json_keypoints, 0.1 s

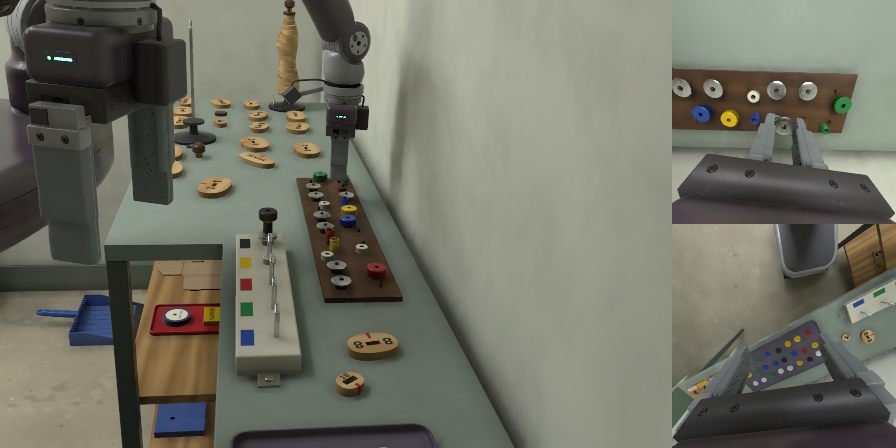R 353 -214 265, 0 0 -100, 0 100 0, 94. L 364 525 61, 0 0 -100, -18 98 0, 26. Base. Camera 572 -601 442, -17 91 -39, 98 20 5
{"right": {"points": [352.9, -214.0, 384.5, 352.6, -271.3, 264.6, 352.6, -157.3, 264.4]}, "left": {"points": [363.6, 524.7, 180.6, 359.5, 547.7, 60.6, 367.8, 502.1, 60.6]}, "base": [0.0, 0.0, 0.000]}

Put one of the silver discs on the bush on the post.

{"right": {"points": [353.2, -214.8, 384.4, 352.9, -271.8, 264.3, 352.9, -157.8, 264.4]}, "left": {"points": [358.6, 469.5, 194.5, 354.0, 490.1, 74.3, 363.0, 447.1, 74.7]}, "base": [-0.2, 0.0, 0.000]}
